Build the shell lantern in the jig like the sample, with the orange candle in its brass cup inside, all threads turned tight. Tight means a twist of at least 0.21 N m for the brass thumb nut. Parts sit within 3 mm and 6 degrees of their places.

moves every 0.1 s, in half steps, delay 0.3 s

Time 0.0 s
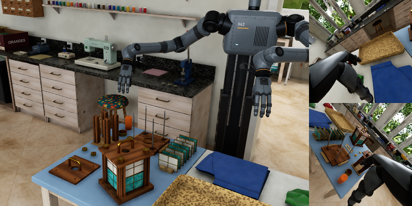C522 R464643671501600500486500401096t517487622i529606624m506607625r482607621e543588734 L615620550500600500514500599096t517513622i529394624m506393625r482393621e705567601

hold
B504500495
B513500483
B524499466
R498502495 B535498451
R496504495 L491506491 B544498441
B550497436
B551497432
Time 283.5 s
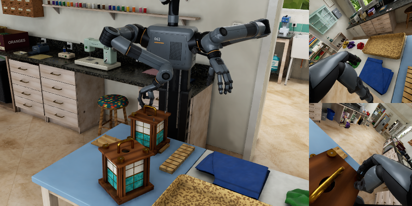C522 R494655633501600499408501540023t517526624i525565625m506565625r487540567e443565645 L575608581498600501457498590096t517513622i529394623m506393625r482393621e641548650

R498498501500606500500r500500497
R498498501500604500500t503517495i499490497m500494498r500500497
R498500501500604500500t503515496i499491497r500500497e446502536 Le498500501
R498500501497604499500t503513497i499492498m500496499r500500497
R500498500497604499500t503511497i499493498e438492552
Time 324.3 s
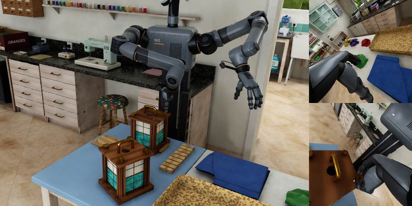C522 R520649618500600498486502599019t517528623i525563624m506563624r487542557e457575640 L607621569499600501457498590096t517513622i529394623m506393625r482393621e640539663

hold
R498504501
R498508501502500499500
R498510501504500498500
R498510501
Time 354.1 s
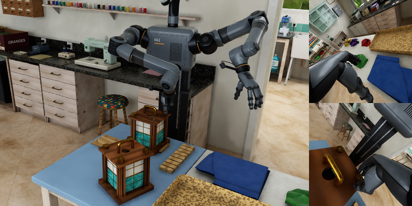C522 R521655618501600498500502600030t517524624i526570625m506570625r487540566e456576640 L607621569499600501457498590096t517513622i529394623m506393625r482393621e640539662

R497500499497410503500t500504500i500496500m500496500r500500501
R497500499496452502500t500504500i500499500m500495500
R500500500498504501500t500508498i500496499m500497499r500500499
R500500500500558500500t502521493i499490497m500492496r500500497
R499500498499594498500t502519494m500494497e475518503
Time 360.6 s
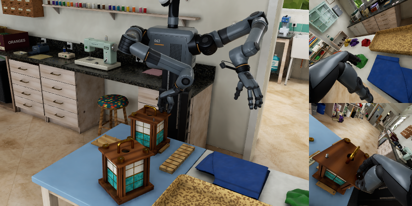C522 R521656618502600498414503551017t516532622i525567624m506563623r487541560e468572638 L607621569499600501457498590096t517513622i529394623m506393625r482393621e640540663

R496498502502608499500t503514496i499491498m500496499r500501499e457512506
R497498503500608500500t503516495i499490497m500495498
R499500503499608498500t503518495i499489497m500494498e430502514
R499498503499608498500t503517495r500501500 Le499508503
R499498503499608498500i499490498m500495499
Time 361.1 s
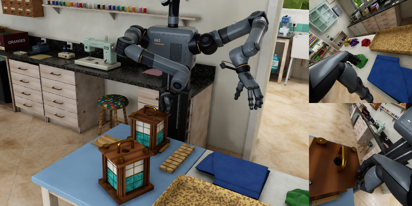C522 R521655618501600499469501595019t516530623i525567624m506564623r487542557e462576639 L608621569499600502457498590096t517513622i529394623m506393625r482393621e640539663

R499500503499610498500
R500498504499608498500t504515496i499491498m500496499e419476539
R502498504499606498500t504513497i499492498m500497499
R501500502499602498500t504511497i499494498m500498499e457436531
R502500504499580498500t503509497m500499499
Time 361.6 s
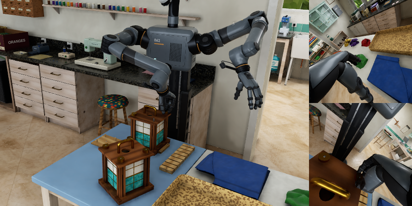C522 R520655617498600498566503575018t516530623i525566625m506563624r486543556e441574646 L607621569499600502457498590096t517513622i529394623m506393625r482393621e640540663

R503498503499550498500t502508498i500495499
R503498503499534498500t502509498i500494499
R503498503497530499500t503514496i499493498m500497499e525440497
R503498501497532499500t503515496i499492498
R503498503500530500500e514466502
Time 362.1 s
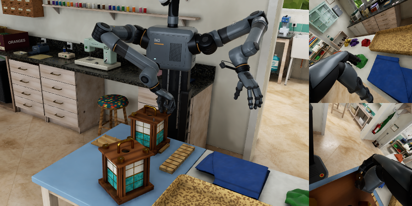C522 R520656617497600500600503504019t516529623i525566625m506563623r486543556e432560652 L607621569499600501457498590096t517513622i529394623m506393625r482393621e640540663

R505500506502536499500
R504500505502548499500t503514497i499493498m500498500
R502500504499558498500t504514497i500495499m500499500
R502500504497566499500t504512497i500496499
R503500503498584501500t504510498m500499500
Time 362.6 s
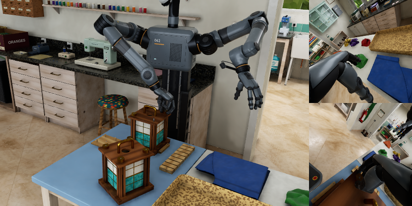C522 R520656618496600500596504474019t515528623i525564625m506562623r486543556e433554653 L608621569499600502457498590096t517513622i529394623m506393625r482393621e640540663

R505500502498600501500t504508498i500496499m500499500
R504500500497608499500t504507499m500501500
R503500501497600499500t503505499i500498499e546572479
R503500501498558501500t501502500i500499500m500499500
R504500498501508502500t499500500i500501500m500499500
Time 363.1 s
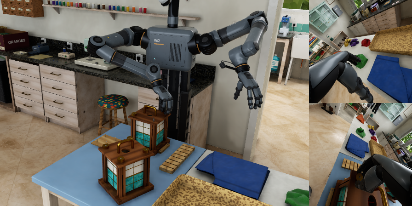C522 R520655618497600502555503417019t515529624i525566625m506563624r486543556e422583660 L607621569499600501457498590096t517513622i529394623m506393625r482393621e640540663

R502500499501450502500t500499500m500501500
R498502501503408501500t501499500i500503500m500502500e455440523
R496502502502390499500t501499500i500503500m500503500
R496500502502392499500t500497499i500504500m500504499e489402496
R497498499502420499500t500497499i500504500m500502499
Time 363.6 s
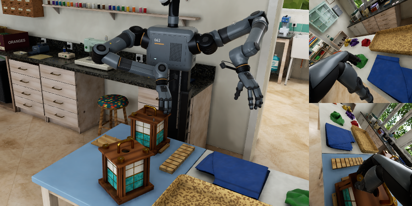C522 R521655618498600502529502404023t514526624i525566625m506565624r486543556e426590659 L608621569499600502457498590096t517513622i529394623m506393625r482393621e640539663

R499498498502448499500m500501500
R499500498502458499500i500501500m500501501r500498504
R498500501502460499500t501500501i500499500r500499505
R497498499500462500500r500499505e558418474
R498498495498462501500t501501500r500499505e544452480
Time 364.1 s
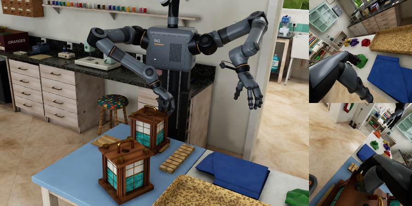C522 R520656618497600500590503457031t515523623i526571625m506569624r486543556e424567658 L607621569499600502457498590096t517513622i529394623m506393625r482393621e640540663

R501500497501462502500i500499500r500499505
R502500504503462501500r500499504e478558501
R500500504502460499500e473576503
R496500502500462500500e487568500
R497500499500450500500
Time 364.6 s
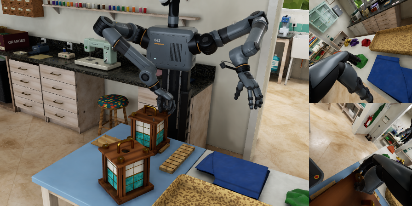C522 R520656617497600499600503493030t516524623i526570625m506569624r487541564e434554652 L608621569499600501457498590096t517513622i529394623m506393625r482393621e640540663

R500502500501422502500
R504500498501400502500r500500501e558544463
R504500498503390501500
R502500499500386500500e588520458
R501500502500386500500
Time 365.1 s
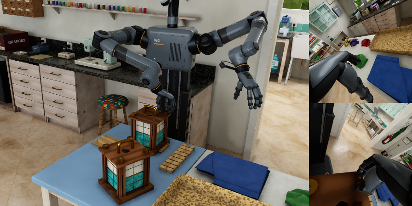C522 R520655618498600499591503542030t516524623i526570625m506569624r487540566e432573651 L607621569499600501457499590096t517513622i529394623m506393625r482393621e640540663

R501498502501386502500e592498469
R500500500499386503500e586484476
R499500498499386503500t500502500i500498500m500498500
R499500498499386503500t501504499i500497499m500498499r500500499e559484491
R499500498499400503500t500499500i500499500m500499500r500499500
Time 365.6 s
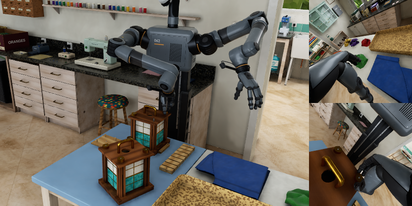C522 R521655618502600499507501600030t517524623i526570625m506569624r487540567e454578641 L607621569499600502457498590096t517513622i529394623m506393625r482393621e640540663

R499500498496444502500t500504500m500496500r500499500
R498502501t500507501r500500501
R497500499498498501500m500496500
Rt500498500m500495500r500501500
Rt501510497i500494499m500495498r500500499
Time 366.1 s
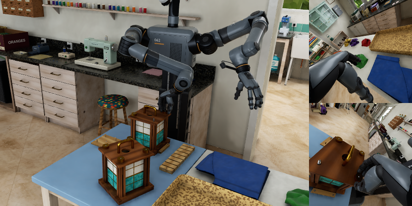C522 R521655618502600500427501568027t517525623i526569625m506567624r487540567e467575638 L608621569499600501457498590096t517513622i529394623m506393625r482393621e640539663

Rt503525490i499487496m500488494r500500497
R500502500500506500500t505538482i498480493m500482491
R500502500500518500500t506538482r500500497
R497500499500530500500r500500497
R497500499500534500500t506529488i499485495m500486494r500500497e496498500
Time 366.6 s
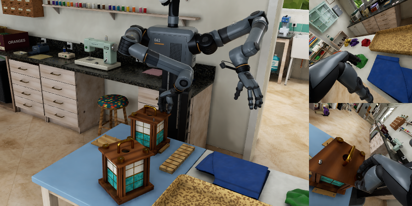C522 R521655618501600500426501567019t516530623i525566624m506564624r487540566e467574638 L607621569499600501457498590096t517513622i529394623m506393625r482393621e640539663

R497500499500536500500r500500497
R497500499500536500500t508532486i499483495m500485493r500500497
R497500499500536500500t509536483i498481494m500483492
R498500501500536500500r500501497
R498500501500536500500
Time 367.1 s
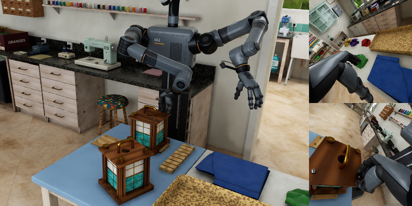C522 R521655618501600500446501584017t514531623i525566624m506563624r487540561e466575638 L607621569499600501457498590096t517513622i529394623m506393625r482393621e640539663

R498500501500536500500r500501498
R498500501500536500500t508535483r500501499
R498500501497536499500e476496504
R498500501497534499500t509534484i499482493r500501499
R498500501500524500500
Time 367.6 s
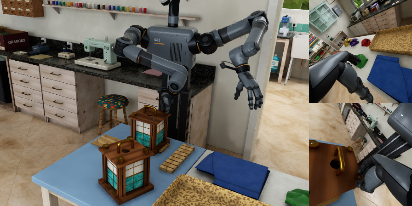C522 R521655618500600500477500597017t515531623i525566624m506563624r487541558e461577639 L607621569499600502457498590096t517513622i529394623m506393625r482393621e640539663

R498500501500516500500t509534485i499483494m500485493
R498500501500514500500
R498500501499512498500
R498500501499512498500
R498500501500512500500
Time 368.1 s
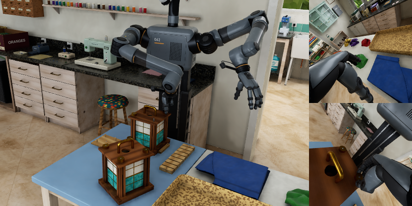C522 R521655617500600499503501600017t515531623i525566624m506563624r486543556e457577640 L607621569499600502457498590096t517513622i529394623m506393625r482393621e640539662

R498500501500512500500
R498500501500514500500
R499500503500514500500
R499500503500512500500t510534485e490492502
R499500503500512500500t511534485
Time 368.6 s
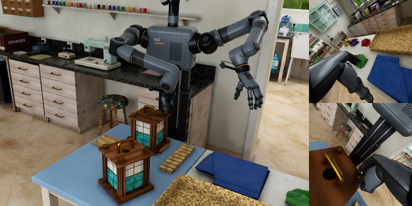C522 R521655617500600499514501599017t514531623i525566624m506563624r486543556e454577641 L607621569499600502457498590096t517513622i529394623m506393625r482393621e640539662

R499500503500514500500
R499500503500514500500
R497500503500512500500
R498500501500500500500
hold
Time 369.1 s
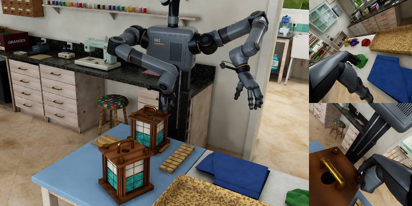C522 R521655617500600499525501597017t515531623i525566624m506562624r486543556e452577641 L607621569499600502457498590096t517513622i529394623m506393625r482393621e640539663

hold
hold
hold
R499500503500510500500
R499500503500518500500
R499500503500522500500
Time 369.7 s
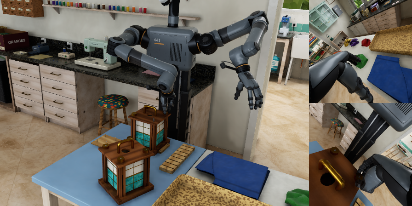C522 R521655617499600499527501596017t515531623i525566624m506562624r486543556e451577641 L608621569499600502457498590096t517513622i529394623m506393625r482393621e640539663

R499500503500522500500
R499500503500522500500
R499498503500522500500
R499498503499514498500t512533485m500487494
hold
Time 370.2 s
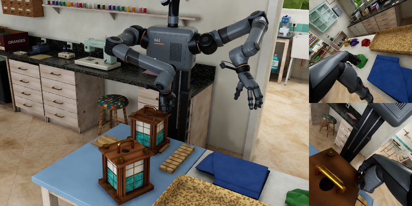C522 R521655617499600500541501591017t515531623i525566624m506562624r486543556e448577643 L607621569499600502457498590096t517513622i529394623m506393625r482393621e640539663

R499500503500502500500
hold
R499498503500504500500
R499500503500512500500e491492504
R499500503500518500500
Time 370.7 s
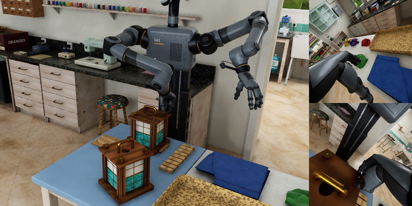C522 R521655617499600499549501587016t515531623i525566624m506562624r486543556e446577644 L607621569499600502457498590096t517513622i529394623m506393625r482393621e640539663

R497500503500522500500
R497498503500524500500
R499498503500522500500
R500500504499522498500
hold
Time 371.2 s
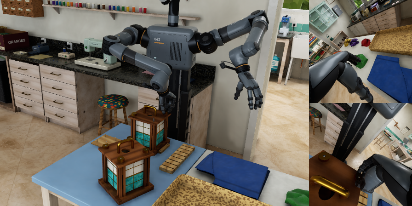C522 R521655617499600500559501581016t516531623i525566624m506561623r486543556e444576644 L607621569499600502457498590096t517513622i529394623m506393625r482393621e640539662

R498498505500506500500
hold
Rt512532486m500489495
R499498503500500500500
hold
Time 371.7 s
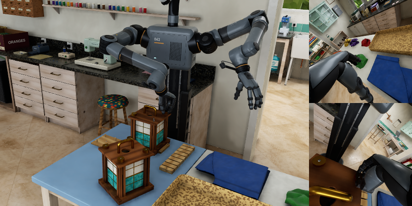C522 R520655617499600500569501573016t515531623i525566624m506561623r486543556e440576646 L607621569499600502457498590096t517513622i529394623m506393625r482393621e640539662

hold
hold
R500500504500500500500t511528489i499485495m500491496
R500500504500498500500t505512496i499493498m500496498
R498500505500496500500t500499500i500501500m500501500
R498500505500496500500t500499500i500501500
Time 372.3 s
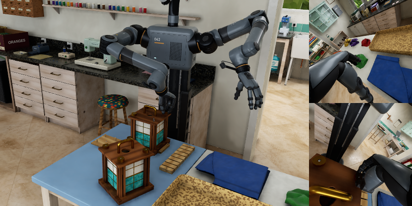C522 R521655617499600500568501573016t515531623i525567624m506560624r486543556e441576646 L607621569499600502457498590096t517513622i529394623m506393625r482393621e640539662

R500500504500496500500t500499500i500502500m500502500
Rt501499500i500502500m500503500
R497500503t501496500i500504500m500506500r500500501
Rt502491500i501506500m500511500r500499505
Rt502491500i500504500m500511500
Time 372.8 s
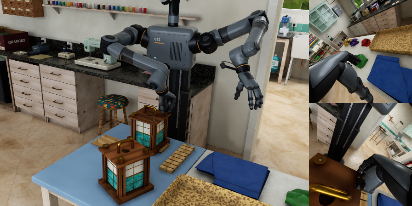C522 R521655617499600500565501576020t515528623i525568625m506562624r486543556e441576646 L608621569499600502457498590096t517513622i529394623m506393625r482393621e640539662

Rt501495500i500501500m500506501r500499505
R502496499t501500500i500499500m500501501r500499505
R502484499r500499505
R500466500t500500501i500501500m500500501
R497438499i500501500m500501500
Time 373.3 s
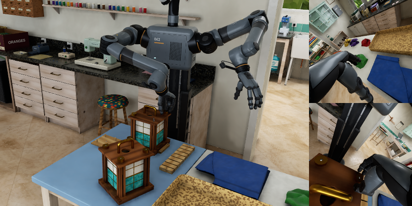C522 R520655618499600500565501576038t517519623i526574625m506574624r487541561e441576646 L607621569499600501457498590096t517513622i529394623m506393625r482393621e640539662

R490418493500504500500t500499500r500500501e484456507 Le500500500
R466434474500516500500e471462518
R439464453500530500500e459482525
R422486439502538499500e458492528
R416498435502540499500e463498525
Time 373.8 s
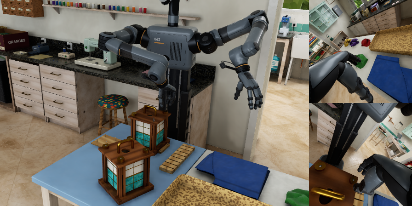C522 R520643617499600499566501575038t517520624i526574625m506574625r487540566e439570647 L607621569499600502457498590096t517513622i529394623m506393625r482393621e640539662

R416502435500542500500e467502524
R418500436500542500500e472500521
R420500435500542500500e481496515
R420500435500542500500
R417500434498540501500
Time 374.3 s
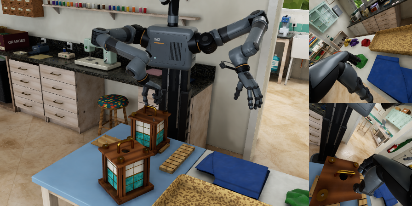C522 R499638601499600500588501548038t517520623i526574625m506574625r487540567e428567654 L607621569499600502457498590096t517513622i529394623m506393625r482393621e640539662

R417500434498540501500
R416500435500542500500
R418504436500542500500e505502496
R421514437499546503500
R424526438499550503500
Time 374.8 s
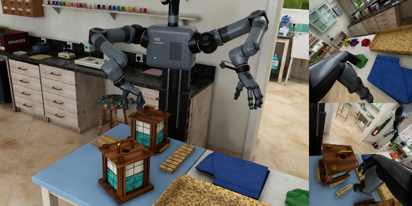C522 R476638583500600501600500510038t517520623i526574625m506574625r487540567e424568657 L607621569499600501457498590096t517513622i529394623m506393625r482393621e640538662

R435550448500552500500
R449572460498556501500
R466592474498554501500e498526505
R485600487498548501500
R496604495498546501500
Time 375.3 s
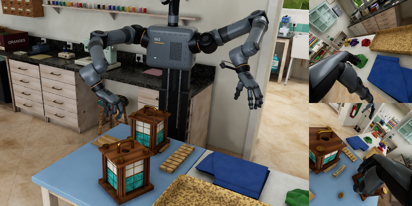C522 R455645566500600502594501465038t517520623i526574625m506574625r487540567e426573655 L607621569499600501457498590096t517513622i529394623m506393625r482393621e640538662

R502606499498544501500
R505608502498542501500e518526492
R505606502498542501500
R504592500498538501500
R505576502498530501500
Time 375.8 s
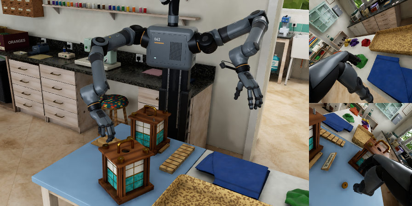C522 R450672562500600503567502426038t517520623i526574625m506574625r487540567e427582656 L607621569499600501457498590096t517513622i529394623m506393625r482393621e640538662

R503550501498520501500
R503528501498510501500
hold
hold
R503500501500500500500
